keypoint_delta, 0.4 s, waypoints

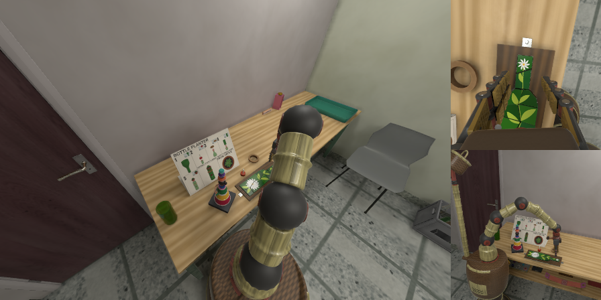R 347 781 680, 6 100 6, 74 0 -67, 56. Base. Camera 893, 0 71 71, 100 0 0

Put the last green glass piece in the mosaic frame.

R439464417467497535581480558 B500500500
